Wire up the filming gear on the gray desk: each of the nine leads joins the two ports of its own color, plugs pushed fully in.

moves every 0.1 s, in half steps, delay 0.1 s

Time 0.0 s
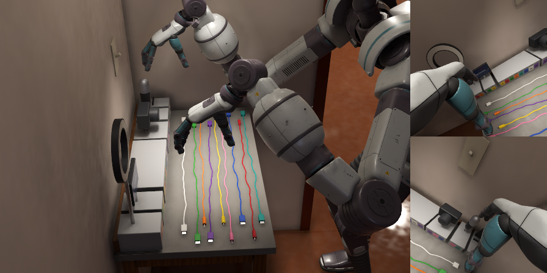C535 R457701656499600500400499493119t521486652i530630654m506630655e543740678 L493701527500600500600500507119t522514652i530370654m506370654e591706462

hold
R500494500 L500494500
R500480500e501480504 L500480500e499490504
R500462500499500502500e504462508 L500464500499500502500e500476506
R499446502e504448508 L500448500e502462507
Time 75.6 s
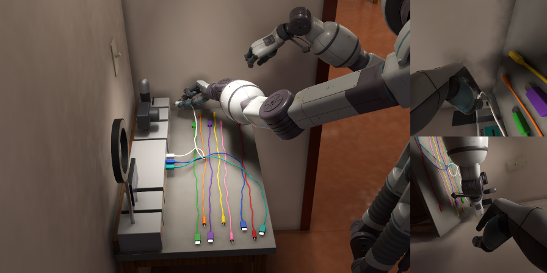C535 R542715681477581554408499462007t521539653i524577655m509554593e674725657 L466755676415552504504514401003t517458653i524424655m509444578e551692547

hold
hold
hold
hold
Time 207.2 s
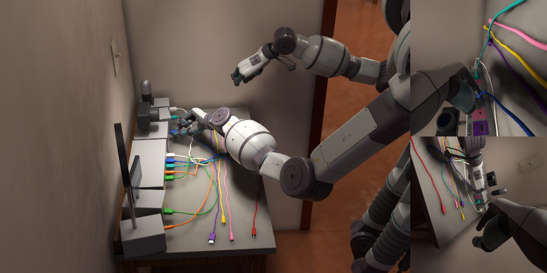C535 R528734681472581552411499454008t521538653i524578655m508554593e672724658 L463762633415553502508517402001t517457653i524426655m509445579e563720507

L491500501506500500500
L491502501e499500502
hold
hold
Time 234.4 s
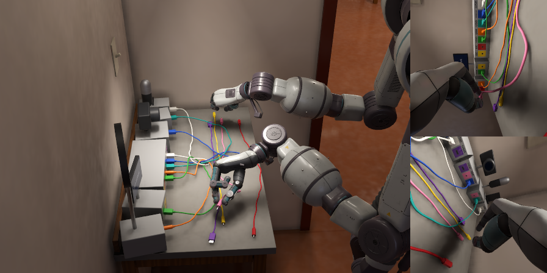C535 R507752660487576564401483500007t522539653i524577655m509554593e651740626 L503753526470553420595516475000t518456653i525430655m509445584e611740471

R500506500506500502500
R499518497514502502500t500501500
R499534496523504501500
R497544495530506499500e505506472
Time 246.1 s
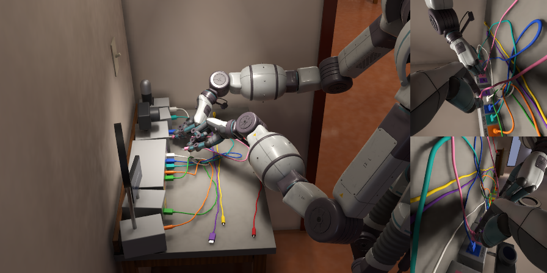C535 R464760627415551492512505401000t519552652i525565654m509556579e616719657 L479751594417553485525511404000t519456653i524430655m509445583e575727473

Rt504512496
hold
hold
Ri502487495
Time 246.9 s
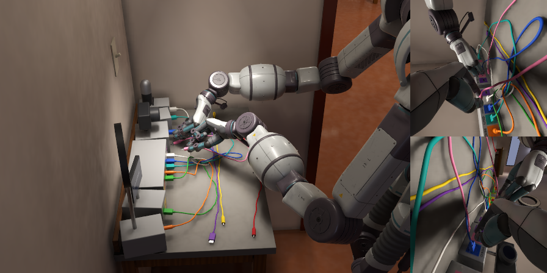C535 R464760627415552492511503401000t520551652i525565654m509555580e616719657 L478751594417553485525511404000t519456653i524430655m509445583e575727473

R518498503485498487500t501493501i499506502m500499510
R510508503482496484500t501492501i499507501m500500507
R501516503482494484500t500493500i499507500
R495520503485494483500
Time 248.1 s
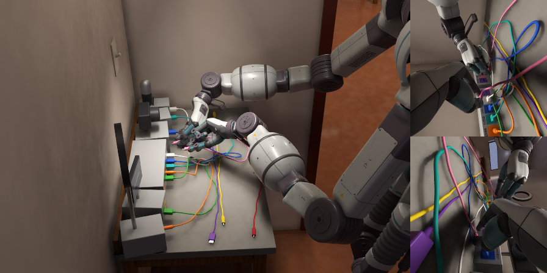C535 R466766627428566478515483403006t519540653i524578655m509554593e607716655 L479751594417553485525511404000t519456653i524430655m509445583e575727473

hold
R501506498498506508500t505497501i500499500
R504508493497512516500
R506512489497516518500
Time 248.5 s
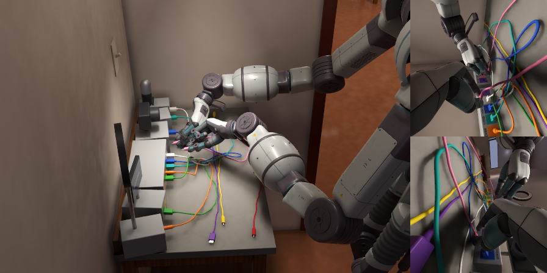C535 R466767626424562480512483402007t520538654i524578655m509554593e611719654 L479751594417553485525511404000t519456653i524430655m509445583e575727473

R503514490497516518500t505498500
R500516494498512512500
R497516495499508504500
R497514497t508501500
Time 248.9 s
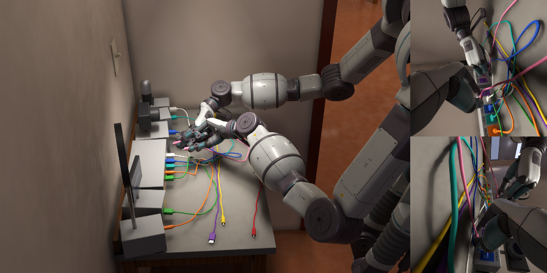C535 R466767626417555487505483402009t518537653i524577655m509554593e617723651 L479751594417553485525511404000t519456653i524430655m509445583e575727473

hold
Rt510501501
Rt511501501
R498510499t512502501
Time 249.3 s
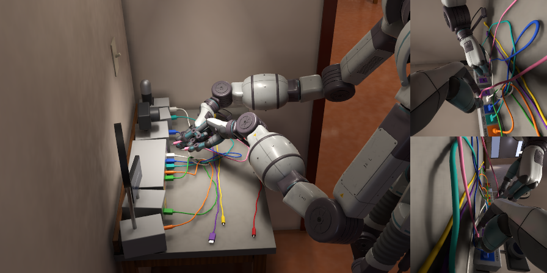C535 R466768625417555488504484401008t517537653i524577655m509554593e617723650 L479751594417553485525511404000t519456653i524430655m509445583e575727473

R497506501499498497500t513502500
R497504503499496496500t509503500i500498500
R497504503t504506500i500494500
hold
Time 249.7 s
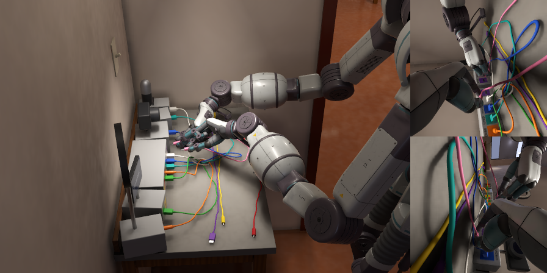C535 R466767626418556487505484401005t519540653i524575655m509554593e616723651 L479751594417553485525511404000t519456653i524430655m509445583e575727473

Rt502505500i501494500
Rt503506500i501494500
Rt503502500i500498500
Rt503507499i501493498m500500499
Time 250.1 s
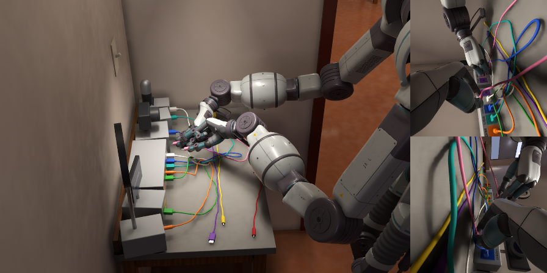C535 R466767626418556486505484401000t518543654i524571656m509554593e616723651 L479751594417553485525511404000t519456653i524430655m509445583e575727473

Rt504512497i502488496m500500496
Rt504515496i502485495
Rm500500496
Rm500500496
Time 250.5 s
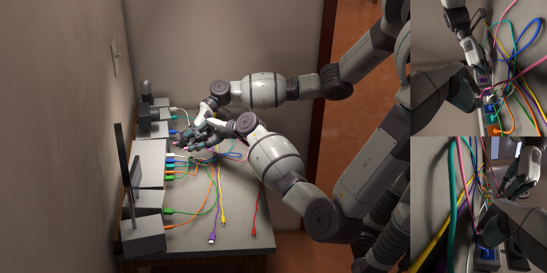C535 R466768626418556486505483402000t518544654i524569655m509554589e616723651 L479751594417553485525511404000t519456653i524430655m509445583e575727473

Rm500500496
Rm500500496
hold
R506500500t504513496i502487496m500500496
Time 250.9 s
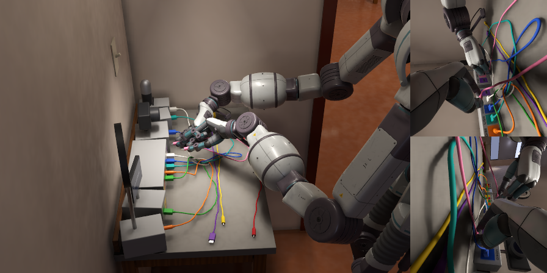C535 R466768626418556486505483402000t518544653i524569655m509554583e616722651 L479751594417553485525511404000t519456653i524430655m509445583e575727473

R512494502i502488496
R514486502510498501500t504511497i502489496m500501497
R515478500522496505500t503507498i501492497m500501498e521488532
R512480502523494507500i501493498m500501500
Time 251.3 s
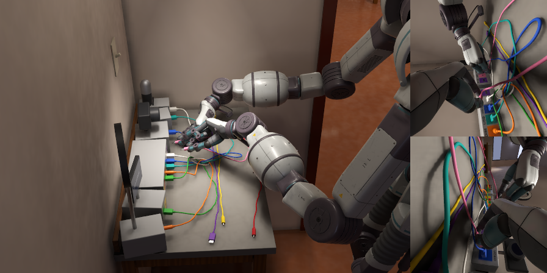C535 R468765626418556488506488401000t519544653i524570656m509555580e618722653 L479751594417553485525511404000t519456653i524430655m509445583e575727473

R506486506521494507500m500500502
R502490507519492506500
R500490506519492506500t502507499m500499502
R497490501522496505500m500500502
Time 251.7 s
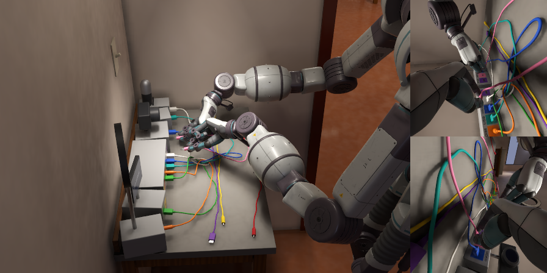C535 R469762628416553493511505401000t520544653i524570656m509555581e621720658 L479751594417553485525511404000t519456653i524430655m509445583e575727473

R497492497522500505500i501493498m500500502
R495494496514500502500
R496500499506500500500
hold
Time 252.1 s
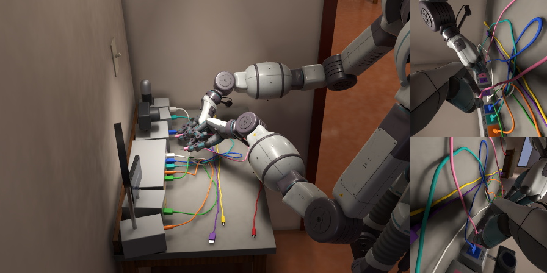C535 R468761628414552499512518402000t521544654i524570656m509555583e620718661 L479751594417553485525511404000t519456653i524430655m509445583e575727473

hold
hold
hold
R496498499
R494496498
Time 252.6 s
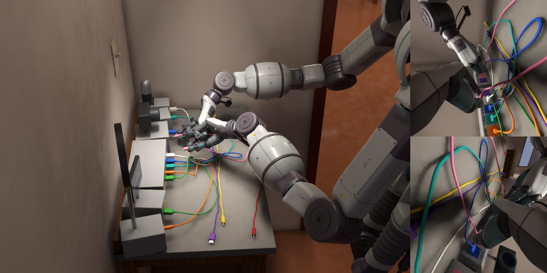C535 R468761628414552499512518402000t521544654i524570656m509555584e620718661 L479751594417553485525511404000t519456653i524430655m509445583e575727473

R494498498
R496502499t500507498i501492498
R496502499m500500499
R496500499
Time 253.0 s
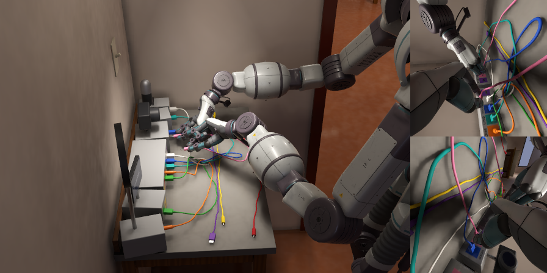C535 R467760627414552499512518402000t520544654i524570656m509555584e619718660 L479751594417553485525511404000t519456653i524430655m509445583e575727473

R496500501
R496500501
R494500500
hold
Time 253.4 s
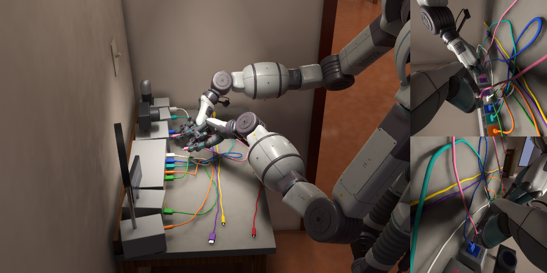C535 R466760627414552499512518402000t520544654i524570656m509555583e618718660 L479751594417553485525511404000t519456653i524430655m509445583e575727473

R496500501
hold
hold
Rt501508498i501491497
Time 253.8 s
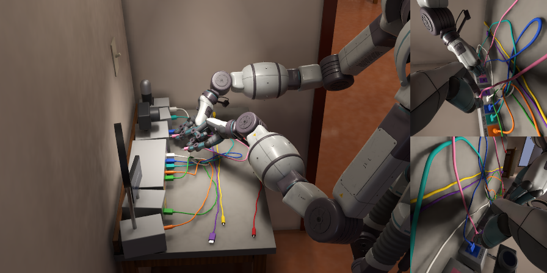C535 R465760627414552499512518402000t520544654i524570656m509555583e618718660 L479751594417553485525511404000t519456653i524430655m509445583e575727473

Rt501510497i502489496m500500499
R497500501t502513496i503486495m500500498
R496500501t502515495i503484494m500501497
R494502500t502513496i502486495
R492502500t502514496i502484495
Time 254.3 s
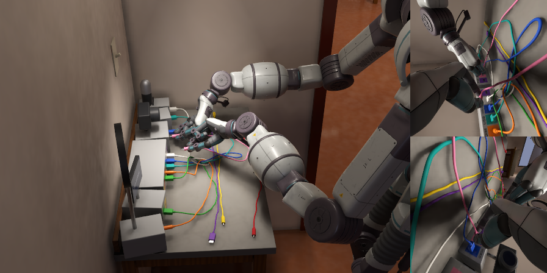C535 R465760627414552499512518402000t520545653i525570656m509555581e617717660 L479751594417553485525511404000t519456653i524430655m509445583e575727473

R492500500t502515495i503483494m500500499
R492500500
R492502500i502483494
hold
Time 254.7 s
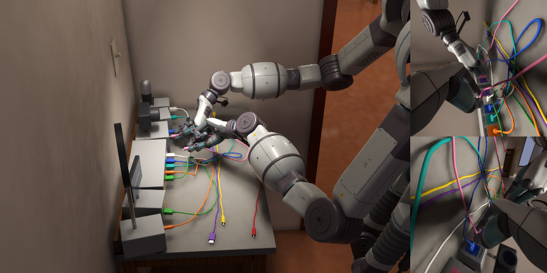C535 R464760627414552499512518402000t520545653i526570656m509556579e617717659 L479751594417553485525511404000t519456653i524430655m509445583e575727473

hold
hold
R498500499t501508498i501492498
R500500500t500501500i501500500
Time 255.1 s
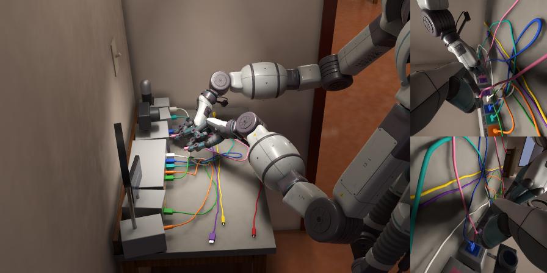C535 R464760627415552499512518402000t520545653i525569656m509556579e616717659 L479751594417553485525511404000t519456653i524430655m509445583e575727473

R500502500t500499500i501500500
Ri500501500
Rt500499500
Rt500498500i499502500
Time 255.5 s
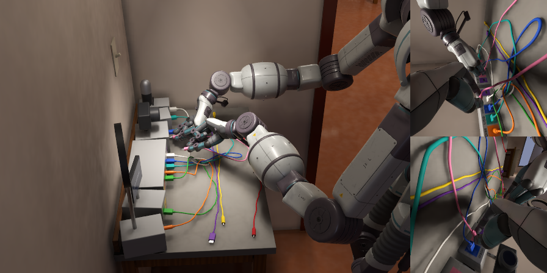C535 R464760627414552499512518402000t519544653i525571656m509556579e617717659 L479751594417553485525511404000t519456653i524430655m509445583e575727473

Rt500494500i499505499m500500501
Rt502493500m500499506
Rt503493500m500499509
Rt503494501m500499505
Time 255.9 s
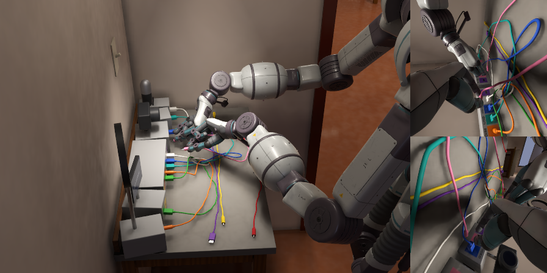C535 R464760627414552499512518402003t519542652i524575655m509555583e617717659 L479751594417553485525511404000t519456653i524430655m509445583e575727473

R509500505497500497500t504494501m500498505
R521498507490500491500m500500506
R526498510486500485500t502499501i500498500
R521500513481498481500t500505499i500495498m500501501
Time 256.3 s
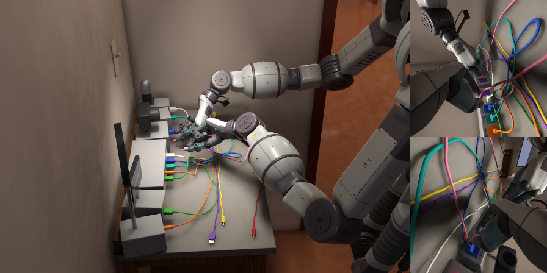C535 R467760627417555497512513402007t522537653i524576655m509554591e618717661 L479751594417553485525511404000t519456653i524430655m509445583e575727473

R512508514479496479500t500510498i501492498m500500496
R502516515482496478500t500501500i500502500m500500501
R496520513488496484500
R494518511493496489500
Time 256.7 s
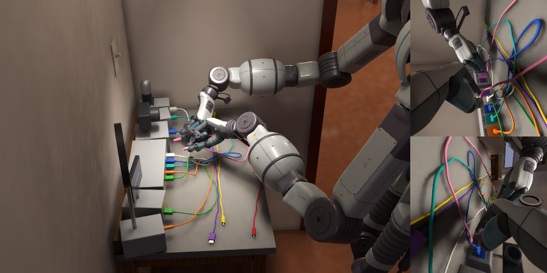C535 R470762630425565488515499401000t522544652i525570654m509554590e615715661 L479751594417553485525511404000t519456653i524430655m509445583e575727473

R498520508
R498518508t500498501
R498514506
R497510503t502497501
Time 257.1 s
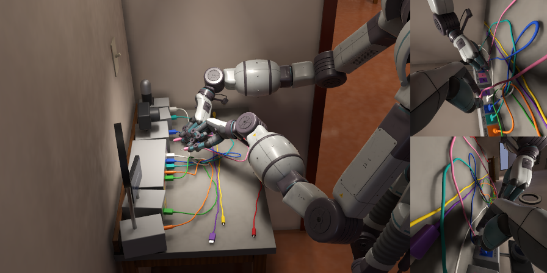C535 R469766631428568484517495402002t520543652i524575654m509554593e611714660 L479751594417553485525511404000t519456653i524430655m509445583e575727473

R497508501t503496502
R497506501t504495502
Rt504495502
Rt505495501
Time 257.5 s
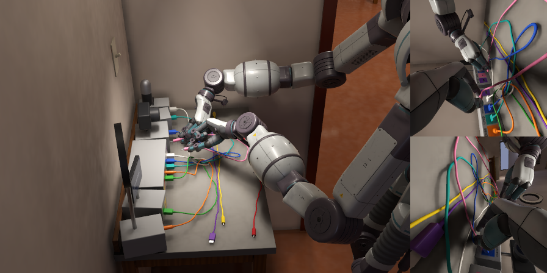C535 R469767632428568484517495402002t519542653i524575654m509554593e610714660 L479751594417553485525511404000t519456653i524430655m509445583e575727473

Rt505495501
R499506502490502499500t505495501
R497508501479506500500t504497501i500501500
R497508501481506500500t502504500i500498500
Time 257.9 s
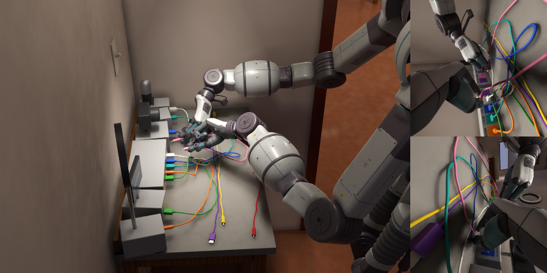C535 R469767631428567482516491402003t520541653i524576654m509554593e610715658 L479751594417553485525511404000t519456653i524430655m509445583e575727473

R499508502t501505500i500497500
Rt502504500
Rt502504500i500497500
Ri500497501
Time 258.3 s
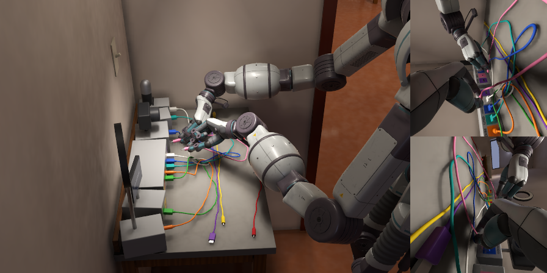C535 R469767632427566480514485402000t518546653i524573655m509554593e610716657 L479751594417553485525511404000t519456653i524430655m509445583e575727473

Rt503503501i500497501
Rt503503500i501495500
Ri501496499
Rt503507498i501491497m500500498
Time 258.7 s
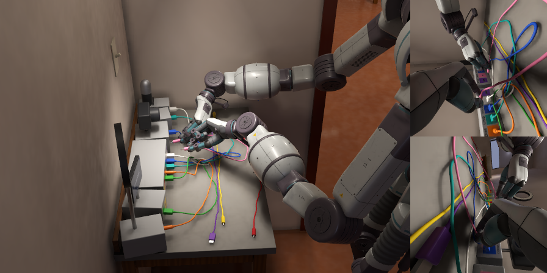C535 R469767632427566480514485402000t519549653i524571656m509554593e610716657 L479751594417553485525511404000t519456653i524430655m509445583e575727473

Rt503510497i502488496m500499496
Rt503510497
Rt503510497m500500496
Rm500500496
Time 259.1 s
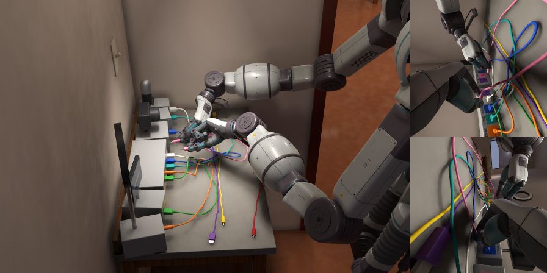C535 R469767632427566479514485402000t519549653i524569655m509554589e610716657 L479751594417553485525511404000t519456653i524430655m509445583e575727473

Rm500500496
Rm500500496
R503498499501500498500
R507490498m500500496
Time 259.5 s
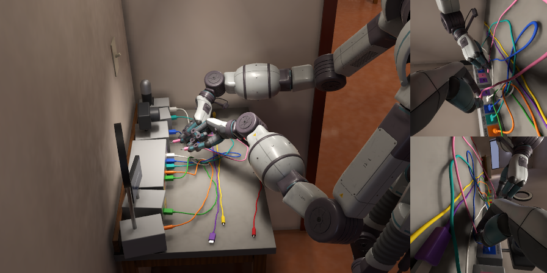C535 R469767632427566479514485402000t519550653i524569655m509554584e610716657 L479751594417553485525511404000t519456653i524430655m509445583e575727473

R514484494501500498500m500500496
R524480491499502496500t502506498i501493498m500501497
R532484485500504492500t502505499i500494499m500501500
R536488478501506490500m500501502e536498524
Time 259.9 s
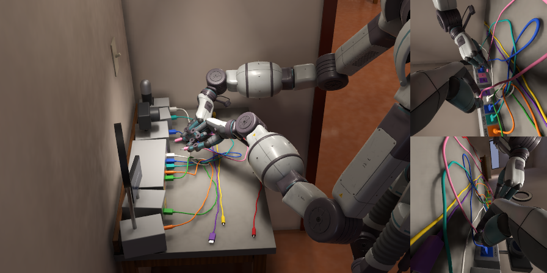C535 R472764631429567480513484402000t519549653i525569655m509554580e614716659 L478751594417553485525511404000t519456653i524430655m509445583e575727473

R535494475502506488500i501494498m500500503e533498521
R534498479500506485500t502507498i501494498
R521504481500506487500
R506506487499504489500m500500501
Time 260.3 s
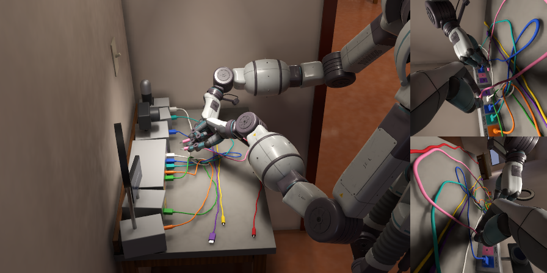C535 R480763626434574484507485401000t520549654i524569656m509555582e621716663 L479751594417553485525511404000t519456653i524430655m509445583e575727473

R492510491499502491500
R485510495500500494500
R486508498
hold
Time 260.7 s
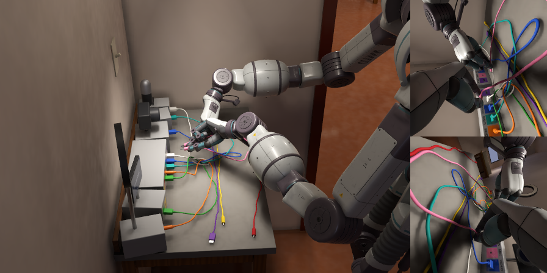C535 R479765624439578485504484401000t520549653i524569656m509555583e619716663 L479751594417553485525511404000t519456653i524430655m509445583e575727473

hold
hold
hold
Rm500500501
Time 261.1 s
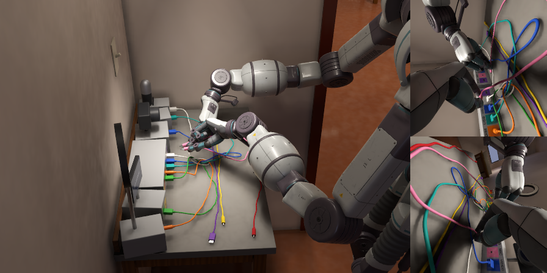C535 R478765624439578485504484401000t520549653i524569656m509555583e617716662 L479751594417553485525511404000t519456653i524430655m509445583e575727473

Rt502501499i500498499m500500503
Rt502494500i500505500m500500507
Rt502491500i499508499m500500507
Rt501491500i499508499m500500506
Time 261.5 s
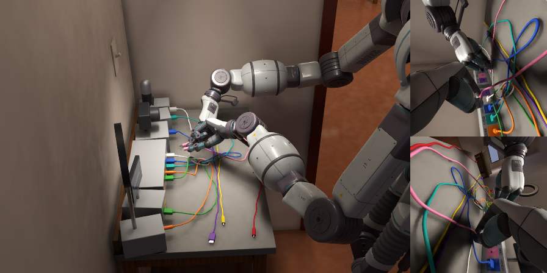C535 R478765624439578485504484401000t521546653i524571655m509555588e618716662 L479751594417553485525511404000t519456653i524430655m509445583e575727473

Rt500495500i499505500
hold
hold
hold
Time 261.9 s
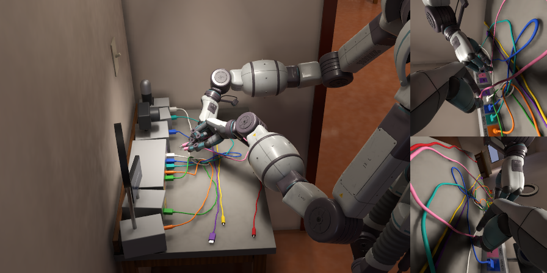C535 R478765624439578485504484401007t521539653i523577655m509555593e618716662 L479751594417553485525511404000t519456653i524430655m509445583e575727473

hold
hold
R497496501498500506500
R495492503496502511500
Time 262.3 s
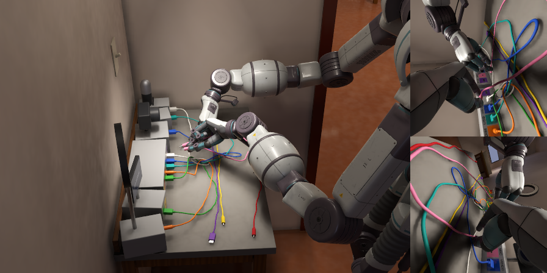C535 R478765624439578485504484401007t521539653i523577655m509555593e618716662 L479751594417553485525511404000t519456653i524430655m509445583e575727473

R490496505493502515500
R486504506491500516500
R486512504491498516500
R491518501493498515500
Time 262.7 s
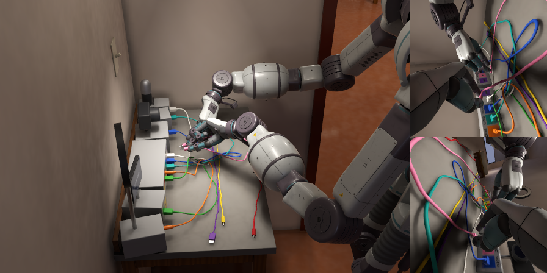C535 R475764625431570481506479402007t521539653i523577655m509555593e619718660 L479751594417553485525511404000t519456653i524430655m509445583e575727473

R496516501494498511500
R498514499496498507500
R500514500
R500514500
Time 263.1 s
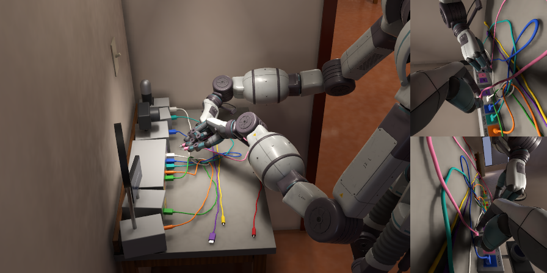C535 R474767625426564478509476403006t519540653i523577655m509555593e619721656 L479751594417553485525511404000t519456653i524430655m509445583e575727473

R500512500t504498501
Rt504502501i500496500
Rt505503501i501494500
Rt505504501i501494500
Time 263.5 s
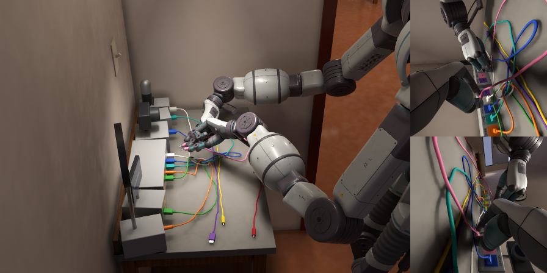C535 R475767625426563478509477403002t516543653i524575655m509555593e619721655 L479751594417553485525511404000t519456653i524430655m509445583e575727473

R497508497499498497500t505504501i501494500
Rt505505500i500499499
Ri501494498
Rt506509498i502489497m500500497
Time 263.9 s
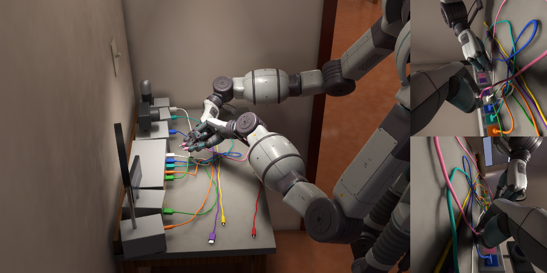C535 R475768625426563478509477403000t516545653i524572655m509555593e619721655 L479751594417553485525511404000t519456653i524430655m509445583e575727473

Rt506512496i502486496m500499496
Rm500499496
Rm500500496
Rt507511497m500500496
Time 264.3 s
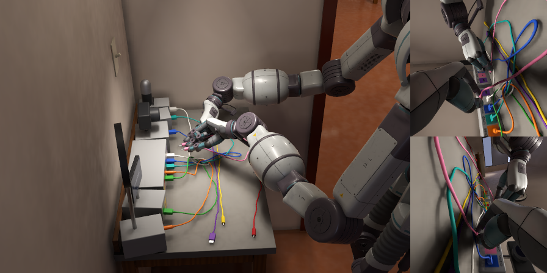C535 R474768625426564477509476403000t516546652i524570655m509554588e619721655 L479751594417553485525511404000t519456653i524430655m509445583e575727473

Rm500500496
hold
R499502497m500500496 L499500497
R499492497 L498500493
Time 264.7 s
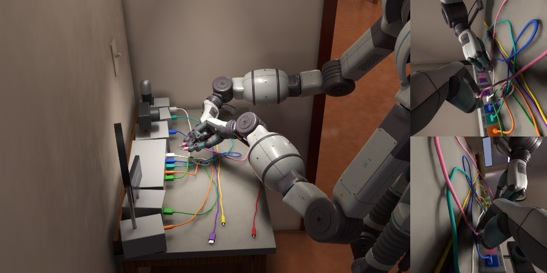C535 R474768625426564477509476403000t516546652i524570655m509554584e618721655 L479751594417553485525511404000t519456653i524430655m509445583e575727473

R498484499508504502500i502489497m500500496 L500500487
R496478501519508506500t505509498i502491497m500501497 L501500484
R491476501529510509500t503506499i501494498 L502500480
R484478505532512512500t502505499m500501501 L502500480
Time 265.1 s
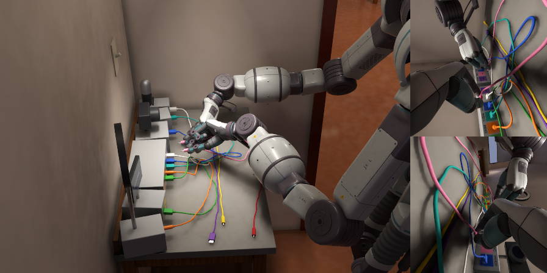C535 R473764625424563486506485401000t520547653i525568655m509555579e621721657 L479751591417553485525511404000t519456653i524430655m509445583e575727471

R480484504532512512500t501503499m500500502 L501502484
R478492504531508510500t501504499i500497499 L499502489
R482496503522504505500t501500501i500501501m499499513 L498500493
R493500502510502503500t500502501i500499501
